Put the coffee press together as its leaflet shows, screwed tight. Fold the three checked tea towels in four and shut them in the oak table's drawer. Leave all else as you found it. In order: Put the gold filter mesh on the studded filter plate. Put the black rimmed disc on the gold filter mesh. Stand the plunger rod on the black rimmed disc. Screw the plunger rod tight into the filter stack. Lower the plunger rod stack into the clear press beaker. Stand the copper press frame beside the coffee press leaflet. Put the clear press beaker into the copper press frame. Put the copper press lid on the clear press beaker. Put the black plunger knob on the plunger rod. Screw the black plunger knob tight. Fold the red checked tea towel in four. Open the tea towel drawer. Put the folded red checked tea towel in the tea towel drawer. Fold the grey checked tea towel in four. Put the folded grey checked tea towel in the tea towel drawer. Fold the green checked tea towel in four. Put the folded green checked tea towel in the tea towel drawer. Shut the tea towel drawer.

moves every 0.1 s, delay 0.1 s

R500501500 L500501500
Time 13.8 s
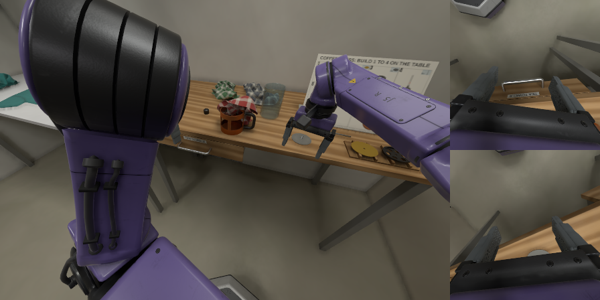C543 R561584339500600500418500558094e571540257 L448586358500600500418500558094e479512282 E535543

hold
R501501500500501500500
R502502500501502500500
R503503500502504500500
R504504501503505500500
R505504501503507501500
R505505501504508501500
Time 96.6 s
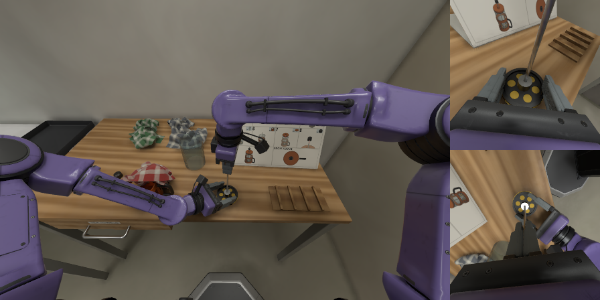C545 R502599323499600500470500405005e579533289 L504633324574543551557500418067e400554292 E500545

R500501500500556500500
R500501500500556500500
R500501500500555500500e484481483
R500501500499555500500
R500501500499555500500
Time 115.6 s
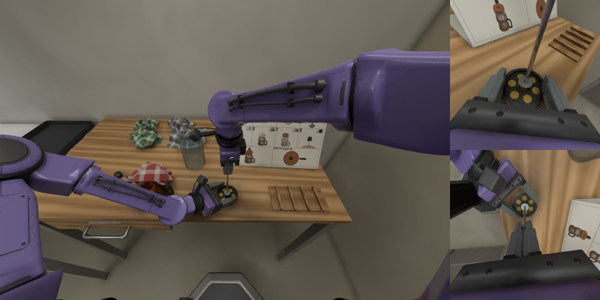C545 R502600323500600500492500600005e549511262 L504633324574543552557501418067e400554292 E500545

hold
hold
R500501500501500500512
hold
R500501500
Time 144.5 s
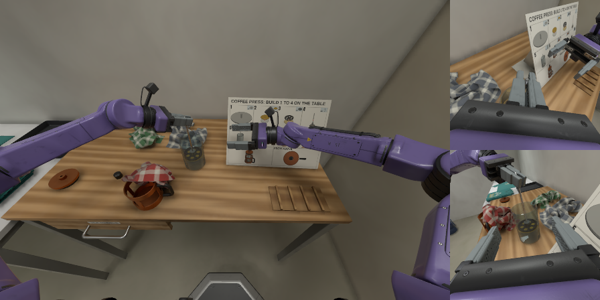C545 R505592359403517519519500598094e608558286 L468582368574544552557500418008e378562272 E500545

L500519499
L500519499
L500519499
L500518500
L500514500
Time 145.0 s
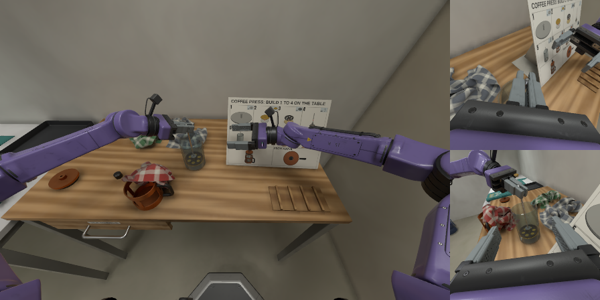C545 R505592359403517519519500598094e608558286 L468591368574544551557500418008e378565272 E500545

L500509500
hold
L500503499
L500503500
L500504500
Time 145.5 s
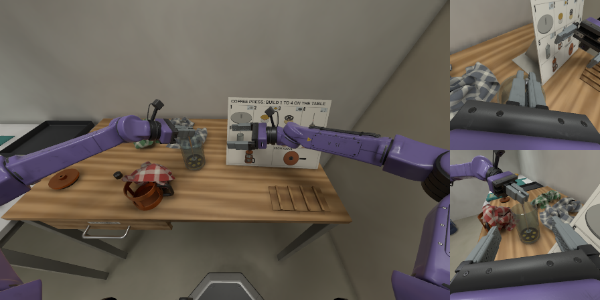C545 R505592359403517519519500598094e608558286 L468594368574544551557500418008e377566272 E500545

hold
hold
L500502500500500500538
hold
L499500500
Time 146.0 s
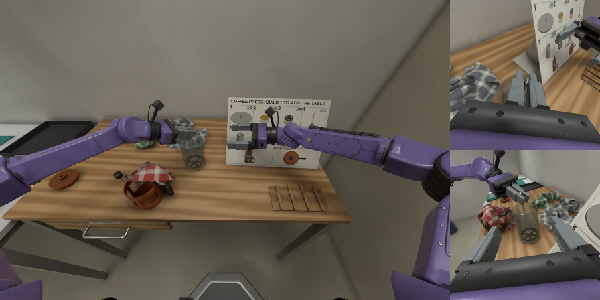C545 R505592359403517519519500598094e608558286 L468595368574544551557500418026e377566273 E500545

hold
L499498499500500500519
L495491496498499503500
L489482493495497507500
L485474490493496509500
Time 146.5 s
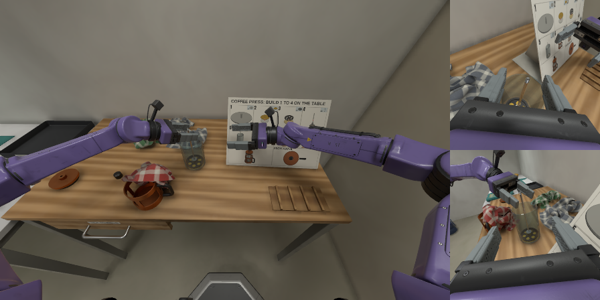C545 R505592359403517519519500598094e608558286 L468594368573545551557500418065e377566272 E500545

L484473489492495510510
L482482489490493510500
L480493491489491511500
L479501491487489511500
L478503492487487511500
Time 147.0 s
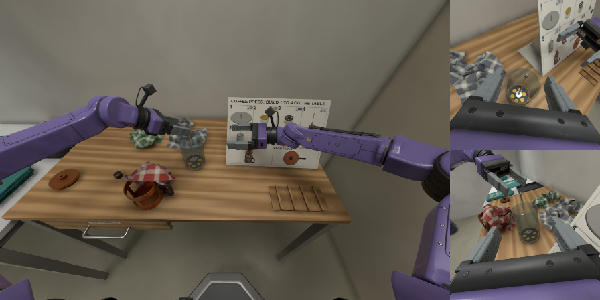C545 R505592359403517519519500598094e608558286 L460585363562560551564499423075e377557268 E500545

L478503491487487511500e505480495
L478503491488487511500
L478503490487487511500
L478503490487487510500
L478503490487487510500
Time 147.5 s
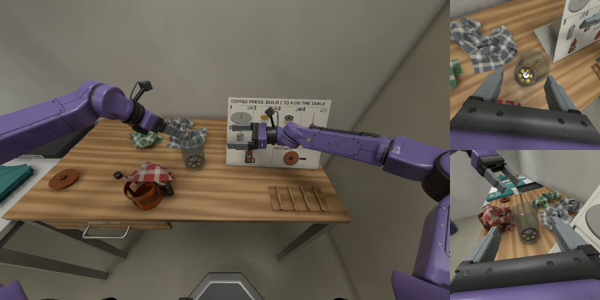C545 R505592359403517519519500598094e608558286 L451586360541578548578497437075e379550266 E500545

L478503490487487510500
L478502490487487511500
L478503489487487511500
L480505490487487509500
L482508491487487506500
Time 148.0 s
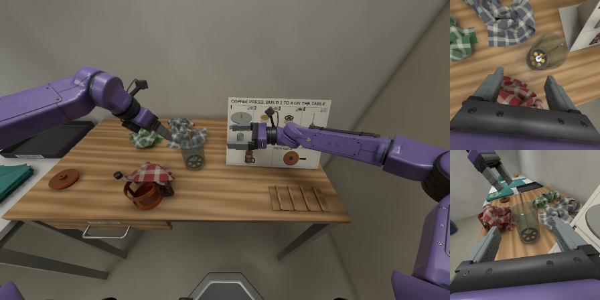C545 R505592359403517519519500598094e608558286 L441587355521590538589499454075e382543266 E500545

L483510492487486504500
L484511492487486503500
L484511491487486503500
L484510491487486503500
L484510491487486503500
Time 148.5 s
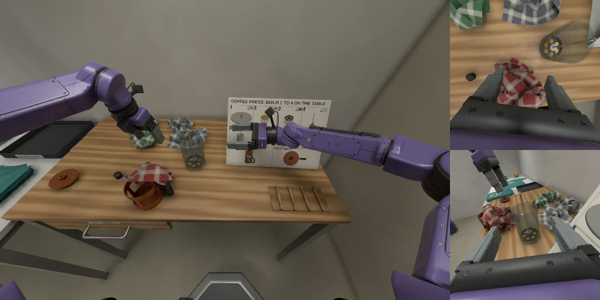C545 R505592359403517519519500598094e608558286 L434590351508597522596498473075e386539267 E500545

L484510491487485503500
L485510491487485503500
L486510491488486503500
L490507494492491502500
hold
